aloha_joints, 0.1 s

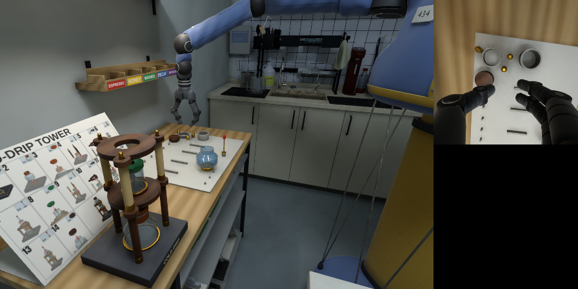R joints 98 59 -124 83 -63 6 -35, 765 -612 121, 0 -1 -100, -87 49 0, 42, tips 0 -33 176, 15 32 178, -15 32 178. Torso joints 842. Base. Camera 873 517 492, -21 -89 -40, -97 23 1
[1.707, 1.028, -2.162, 1.457, -1.108, 0.107, -0.619, 0.28, 0.000, -0.033, 0.176, 0.015, 0.032, 0.178, -0.015, 0.032, 0.178, 0.842, 0.000, 0.000, 0.000]

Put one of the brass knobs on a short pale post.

[1.663, 1.032, -2.165, 1.418, -1.066, 0.101, -0.653, 0.28, 0.000, -0.033, 0.176, 0.015, 0.032, 0.178, -0.015, 0.032, 0.178, 0.843, 0.000, 0.000, 0.000]
